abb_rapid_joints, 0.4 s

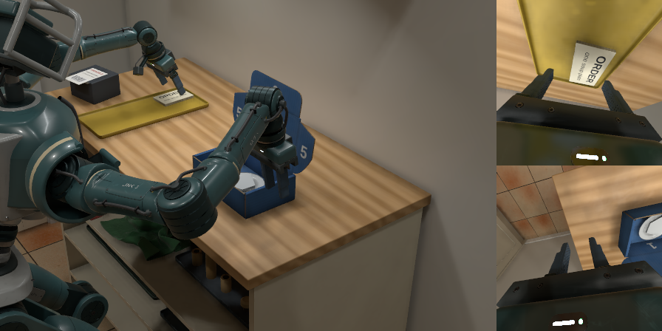R joints 140 75 -121 106 101 -95 29, 416 -400 171, 17 0 -99, 0 100 0, 37. L joints 89 49 -84 59 81 -70 13, 653 417 59, 41 1 -91, -4 100 0, 92. Torso joints 259. Base. Camera -408 -1403 964, 52 70 -50, 80 -60 0
T_ROB_R: MoveAbsJ [139.8,75.4,-120.9,106.1,101.3,-95.5,28.6], vmax, fine, tool0;
T_ROB_R: g_MoveTo 36.6;
T_ROB_L: MoveAbsJ [88.5,48.5,-83.9,59.0,81.4,-70.2,13.0], vmax, fine, tool0;
T_ROB_L: g_MoveTo 92.3;
Set_torso [258.5];
Set_base [0.0,0.0,0.0];

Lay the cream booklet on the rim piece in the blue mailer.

T_ROB_R: MoveAbsJ [139.7,75.3,-120.9,106.0,101.3,-95.4,28.6], vmax, fine, tool0;
T_ROB_L: MoveAbsJ [87.9,47.8,-83.7,56.8,81.6,-69.6,11.5], vmax, fine, tool0;
T_ROB_L: g_MoveTo 86.3;
